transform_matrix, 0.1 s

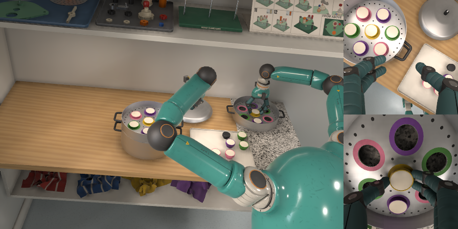R 582 -290 45, -1 -1 -100, -38 -93 1, 37, tips 0 -27 145, 12 27 147, -12 27 147. L 526 199 239, 42 -1 -91, -2 -100 0, 53, tips 0 36 145, 12 -34 146, -12 -34 147. Base. Camera -405 895 1097, 65 -45 -61, -50 -86 10
right matrix: 0.927 -0.375 -0.007 0.582 -0.375 -0.927 -0.011 -0.290 -0.002 0.013 -1.000 0.045; gripper: 0.037; thumb: 0.000 -0.027 0.145; index: 0.012 0.027 0.147; middle: -0.012 0.027 0.147
left matrix: 0.908 -0.022 0.418 0.526 -0.021 -1.000 -0.007 0.199 0.418 -0.002 -0.908 0.239; gripper: 0.053; thumb: 0.000 0.036 0.145; index: 0.012 -0.034 0.146; middle: -0.012 -0.034 0.147
base: 0.000 0.000 0.000

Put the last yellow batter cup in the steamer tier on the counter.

right matrix: 0.927 -0.375 -0.006 0.582 -0.375 -0.927 -0.011 -0.290 -0.002 0.012 -1.000 0.043; gripper: 0.022; thumb: 0.000 -0.026 0.145; index: 0.012 0.025 0.146; middle: -0.012 0.025 0.146
left matrix: 0.908 -0.022 0.418 0.526 -0.021 -1.000 -0.007 0.199 0.419 -0.002 -0.908 0.239; index: 0.012 -0.035 0.146; middle: -0.012 -0.035 0.147
